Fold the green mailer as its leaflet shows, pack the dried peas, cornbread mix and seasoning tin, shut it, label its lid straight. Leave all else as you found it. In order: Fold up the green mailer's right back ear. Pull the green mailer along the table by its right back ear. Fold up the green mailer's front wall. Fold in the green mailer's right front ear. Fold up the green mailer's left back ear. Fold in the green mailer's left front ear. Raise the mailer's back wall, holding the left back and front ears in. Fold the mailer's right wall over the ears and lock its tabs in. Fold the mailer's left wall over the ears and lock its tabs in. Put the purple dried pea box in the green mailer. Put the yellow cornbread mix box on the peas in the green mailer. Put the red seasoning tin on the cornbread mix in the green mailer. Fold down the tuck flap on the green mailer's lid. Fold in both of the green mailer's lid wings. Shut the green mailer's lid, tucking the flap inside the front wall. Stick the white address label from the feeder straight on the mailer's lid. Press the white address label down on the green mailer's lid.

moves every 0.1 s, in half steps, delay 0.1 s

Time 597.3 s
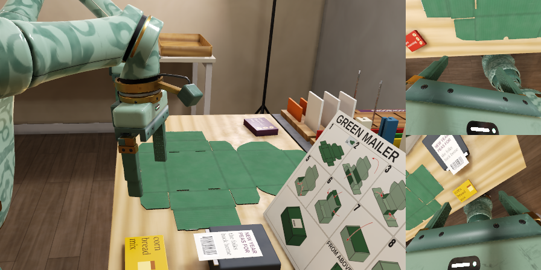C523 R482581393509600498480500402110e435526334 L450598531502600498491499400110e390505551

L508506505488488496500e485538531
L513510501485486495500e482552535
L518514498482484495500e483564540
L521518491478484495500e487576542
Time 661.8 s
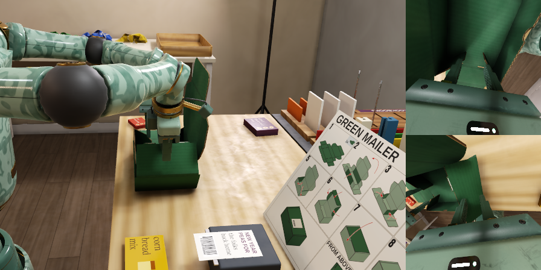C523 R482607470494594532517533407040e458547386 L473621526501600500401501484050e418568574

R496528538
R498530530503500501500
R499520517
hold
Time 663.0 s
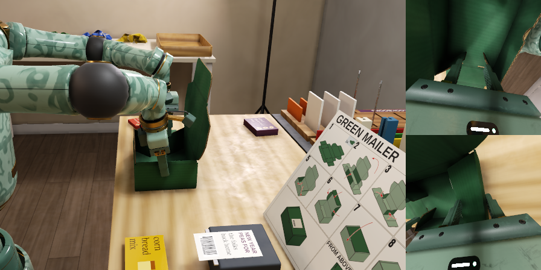C523 R481625482521596517518513403048e463547406 L473620527501600500401501484050e418567574

R509534487487502465487
R508520483495500474500 L500502500
R509510480496500483477
R508506483
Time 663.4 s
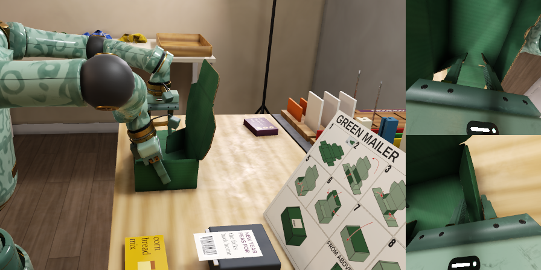C523 R482630479543590509518501402025e463547409 L473619527501600500401501484050e418566574

R503502493499500498492
R502500496500502500493
R502498499500502500494
R500496500499500498494
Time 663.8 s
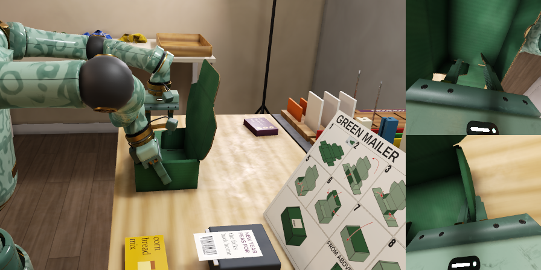C523 R483630478544589509518501402010e463548408 L473619527501600500401501484050e418566574

R500496500499500498495
R500498500500502500495
hold
hold
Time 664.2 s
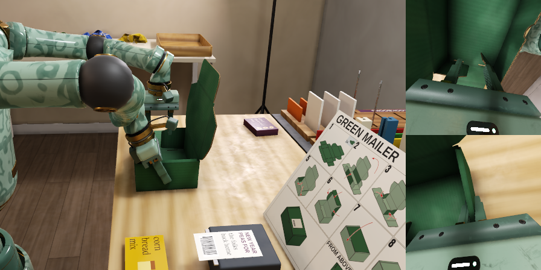C523 R483630477544589508518500402009e463547408 L473619527500600500401500484050e419566574

R501500502500502500508
R500510500
R499520498500500500508
R498528497
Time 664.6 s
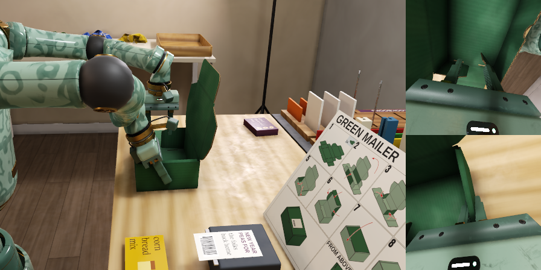C523 R483631478545589509518500402010e463548408 L473619527501600500401501484050e419567574

R500532496
R500526496
R500526496
R501526497
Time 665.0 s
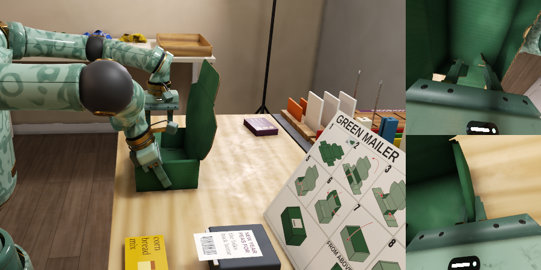C523 R483633477544589508518500402010e463550409 L473619527501600500401501484050e418567574

R502528496
R502528496
R502530496
hold
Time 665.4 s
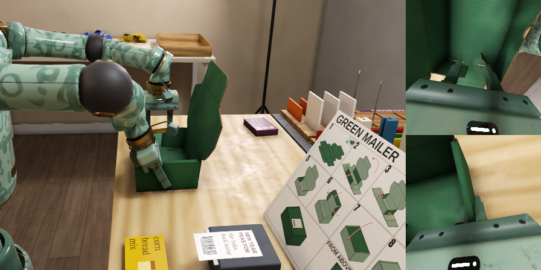C523 R483634477543590508518500402010e463550409 L473619526501600500401501484050e418567574

R503530498
hold
R503530498
hold
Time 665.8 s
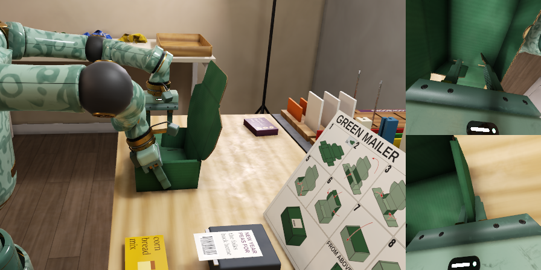C523 R483634477542590508518500402009e463550409 L473619526501600500401501484050e419567574

hold
R503532498501500494505
R503534498
R503536498
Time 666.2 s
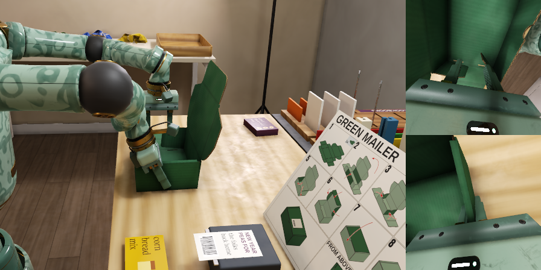C523 R483634477542590508518500402009e463550409 L473619526501600500401501484050e418567574

hold
hold
hold
R503536498501500494509
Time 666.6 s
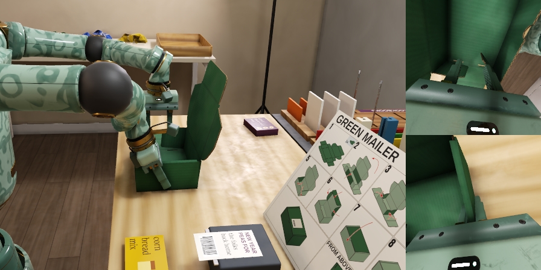C523 R483634477542590508518500402009e463550409 L473619526501600500401501484050e418567574

hold
hold
R505534497500500493500
hold
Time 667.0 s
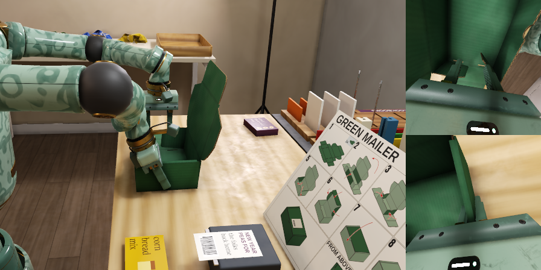C523 R483634477542590508518500402010e463550409 L473619526501600500401501484050e419567574

hold
hold
hold
hold
L504478514501498502500
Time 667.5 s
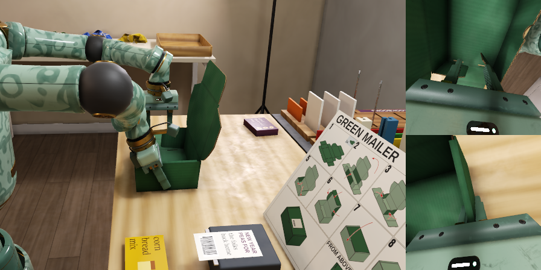C523 R483634477542590508518500402010e463550409 L473619526501600500401501484050e418567574

L506456527501494502493
R505534497 L505456533498482501500
L501472535498466501505
L497488540499448503500
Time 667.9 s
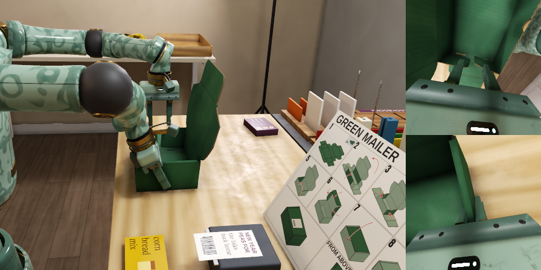C523 R483634477542590508518500402010e463550409 L473611532500600499404500474043e417560578

L495498544498434501511
L495504544498430501500
L494506542498432501512
L494506539498432501500
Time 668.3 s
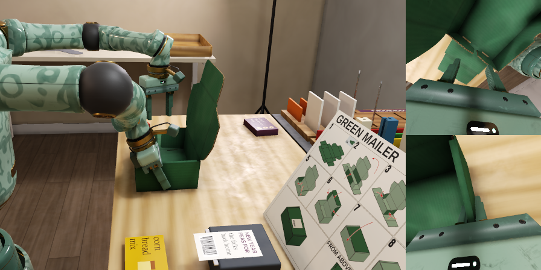C523 R482634477542591508518500402010e463550409 L471610541500600498427499431070e412557584

L494506539498434501511
L494506542497430502500
L493508545497428502512
L493514545498430501500
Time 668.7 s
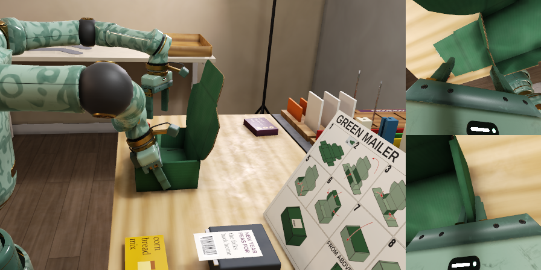C523 R482634477542591508518500402010e463550409 L469611550500600496472497404093e406555589

L495522544498436501511
L496534541499452503500
L497546535499470503505
L498568530500488500500
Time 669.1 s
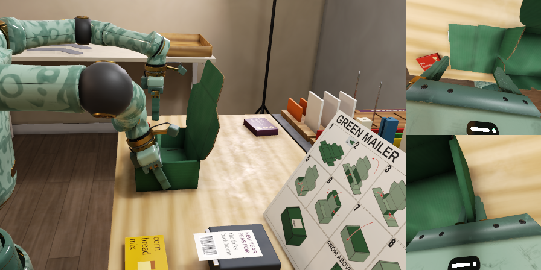C523 R482634477542591508518500402010e463550409 L467617559500600496514496401110e402557592

L498584530
L499576520500500500500
L501556509
L503530501
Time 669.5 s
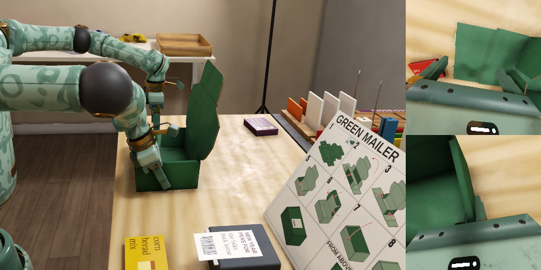C523 R482634477542591508518500402010e463550409 L466632565500600496518496402110e400565593

hold
hold
L503502501
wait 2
L503502498
L505502497
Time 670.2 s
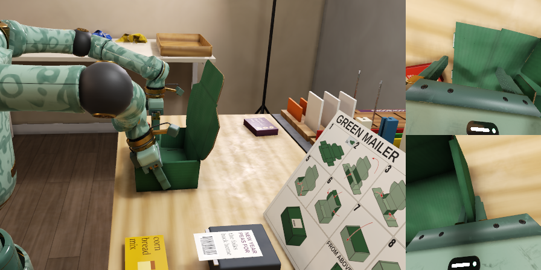C523 R482634477541591508518500402010e463550409 L466635565501600496518496402110e400565593

hold
hold
hold
L502504499
L500508496500498500500
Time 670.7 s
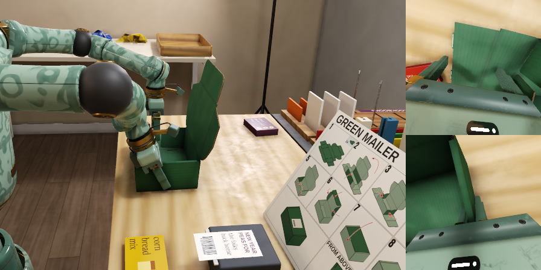C523 R482634477541591508518500402010e463550409 L467635564501600496518496402110e401565592

L500510496500496500500
hold
L503506501
L503506501
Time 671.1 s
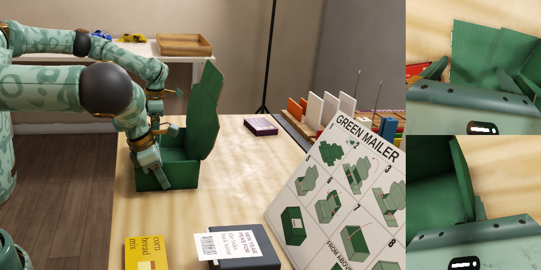C523 R482634477541591508518500402010e463550409 L466636564501600496519496402110e401566592

L503506498
L505506492
L504506488
L505506485
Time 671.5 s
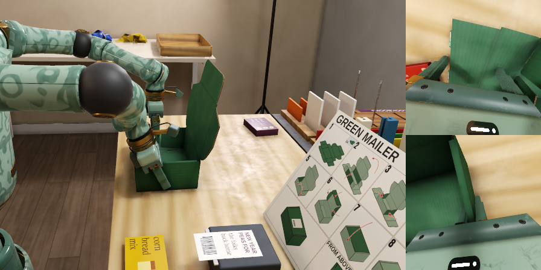C523 R482634477541591508518500402010e463550409 L466637563501600497519497402110e401566592

L506506484
L506506484
L507506481
hold
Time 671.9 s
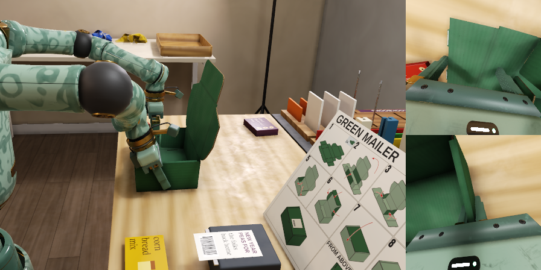C523 R482634477541591508518500402010e463550409 L466637562501600497520497402110e402566591

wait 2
L505498492498500501500
L506494487496502500500
L506488484490502499500
L505482482482500498500
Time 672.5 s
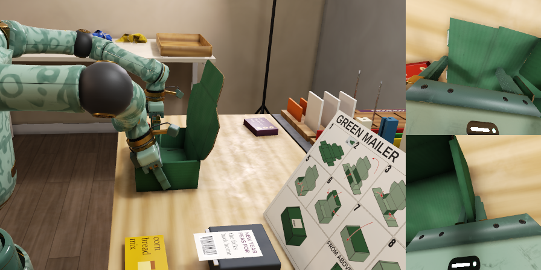C523 R482634477542591508517500402010e463550409 L467636562501600497519497402110e402566592

L505476482473500496500
L505470482468500495500
L504468481471500495500
L506468480476502496500
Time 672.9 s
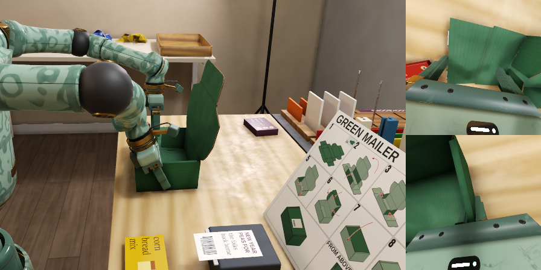C523 R482634477541591508518500402010e463550408 L467630562504598480519480404110e397565595

L507474474487502499500
L508482471503500501500
L508488469514500503500
L509492466517500504500
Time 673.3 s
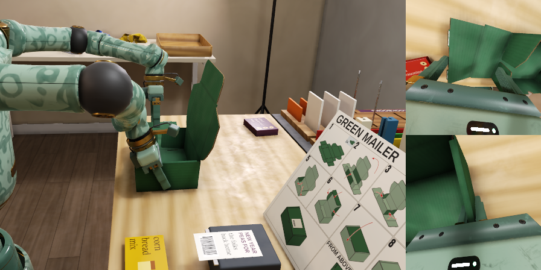C523 R482634477542591508518500402010e463550409 L467624560504598481519480404110e399562594

L509496466517502504500
L508500469514502503500
L508500469507502503500
L508500471500502500500
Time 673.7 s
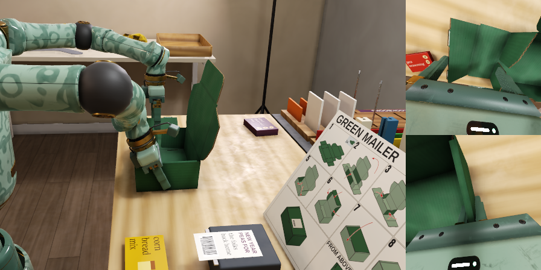C523 R482634477542591508518500402010e463550409 L468621555501600497520497402110e405558590

L506504480
hold
hold
L503488501
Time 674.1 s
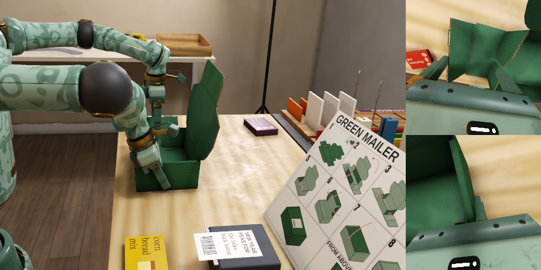C523 R482634477542591508518500402010e463550409 L468620553501600499519499402110e406557589

L501470513
L497474535
L492494550496500500470
L492504558498500501500
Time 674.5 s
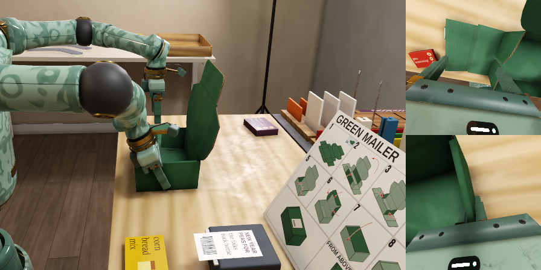C523 R482634477541591508518500402010e463550409 L467616558501600496519496402110e402556593

L494506556500500500460
L493512555498500501470
L493522555498500501466
L494526554497500499500
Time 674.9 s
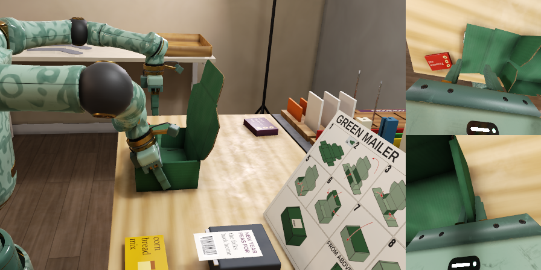C523 R482634477541591508518500402010e463550409 L465617570501600495519495402036e396558596

L494534549497500499476
L497562528
L502586506
L506558487
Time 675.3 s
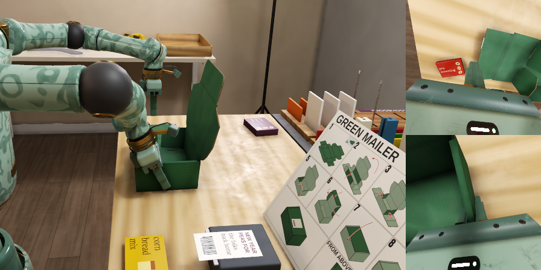C523 R482634477541591508518500402010e463550409 L463628579501600493519493402000e393564597

L508514478500500500500
L508486476497500499500
L509476473496500500500
L508476469
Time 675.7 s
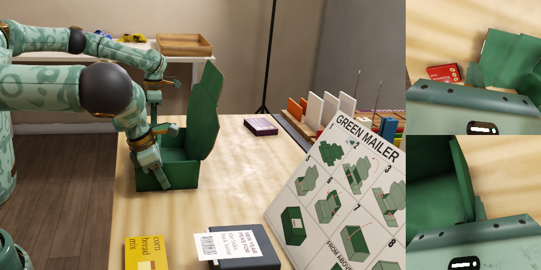C523 R482634477541591508518500402010e463550409 L464630576502600493519493402000e395563597

L509480466
L509484466496502500500
L509488466493502500500
L509484466493500500500
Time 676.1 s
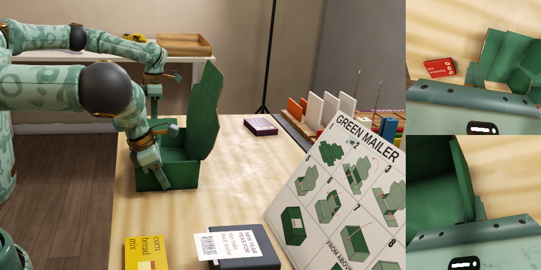C523 R482634477541591508518500402010e463550409 L465625570502600491519491402000e396562596

L509470473494500499500
L508468476494500499500
L508470476494500499500
L509470473493500500500
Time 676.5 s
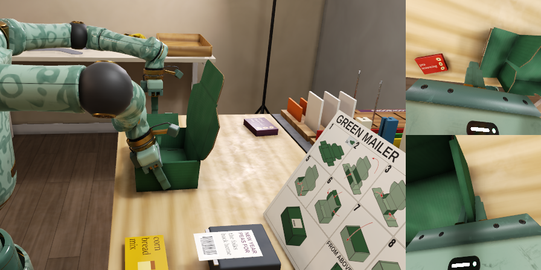C523 R482634477541591508518500402010e463550409 L466619565503599488519487403000e397560596

L510470467490500499500
L511472465492500498500
L511472462492500498500
L512476459490500499500
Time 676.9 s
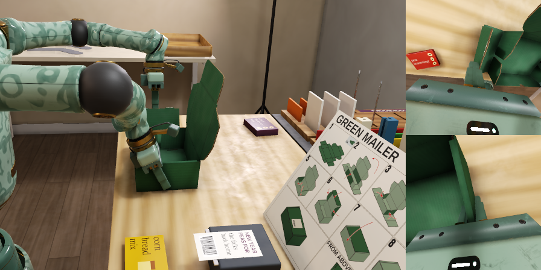C523 R482634477542591508518500402010e463550409 L467612557504598481519481404000e399557594

L512480456490500499500
L513486461492500498500
L511492465492500498515
L511498462487500499500
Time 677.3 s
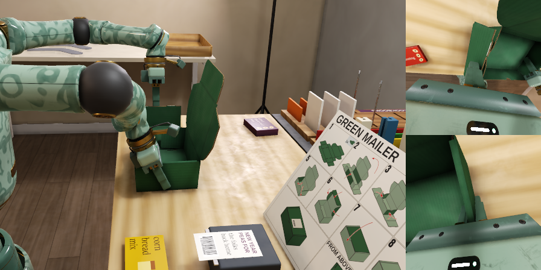C523 R482634477542591508518500402010e463550409 L469607548505597475518474405000e402556593

L512506456486500497526
L511516455486500497500e509510492
L511524457487500499529
L508530464
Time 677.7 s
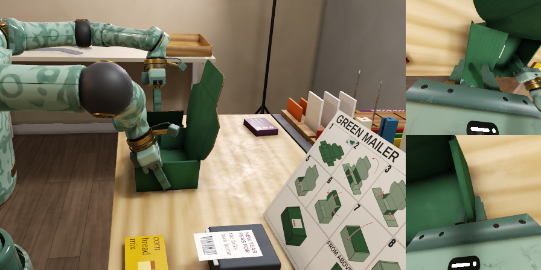C523 R482634477542591508518500402010e463550409 L471608539507594465518465408054e404558591

L508532471497500499500
L506522484
hold
hold
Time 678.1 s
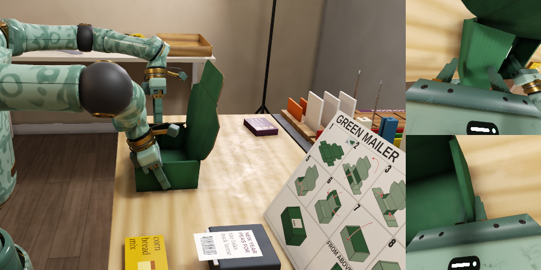C523 R482634477541591508518500402010e463550409 L472613534508593463518462409069e405561589

L503526493498498494500
L505546485501496487493
L503552486524494485500
L505546492546492482491
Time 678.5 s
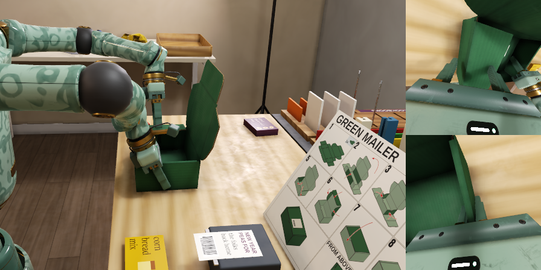C523 R482634477541591508518500402010e463550409 L472619532514593466518463409063e405564589

L506542498551494479500
L508540505544496476493
L508538509531496475500
L507534515521498474487
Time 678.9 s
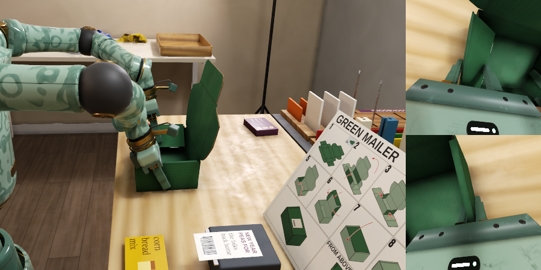C523 R482634477541591508518500402010e463550409 L473627532531595499519493402047e409564585

L506522520514500477500
L505514523509500485477
L505508518
L504502507502500499492
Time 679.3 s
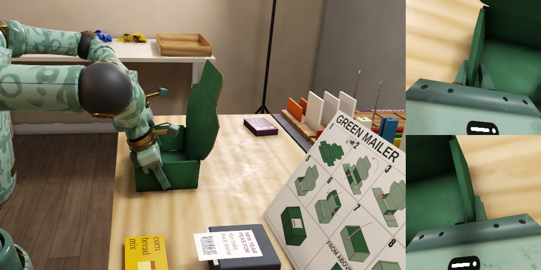C523 R482634477541591508518500402010e463550409 L473631535544589508519500402015e407567587

L506500506500500500493
L505498504500500500494
L505498504501500502495
L506498501501500502495
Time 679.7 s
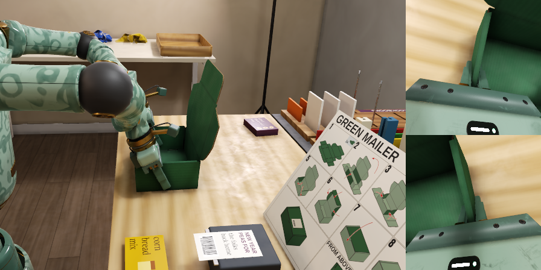C523 R482634477541591508518500402010e463550409 L473631536544589508519500402009e406566587

L506500501
hold
hold
hold
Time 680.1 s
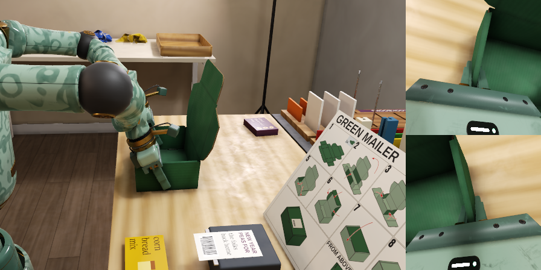C523 R482634477541591508518501402010e463550409 L473631536544589509519500402008e407566587

hold
L506502501500500500508
L506510501
L504522502
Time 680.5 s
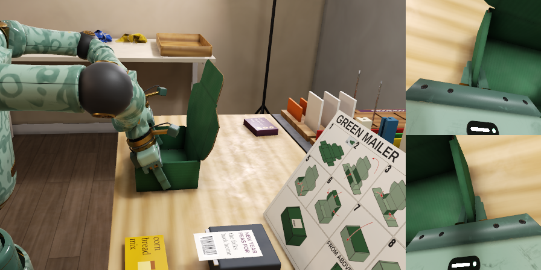C523 R483634477541591508517500402010e463550409 L473631536544589509519500402009e406567587

L504530502500500500508
L502536503
L502530503
L504530502
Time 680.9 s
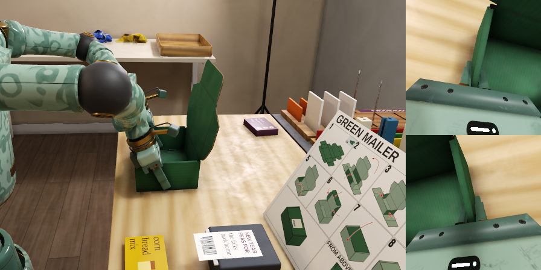C523 R483634477541591508517500402010e463550409 L473633536544589509519500402009e406568587

L505530504
L505532504
L505532504
L507532503
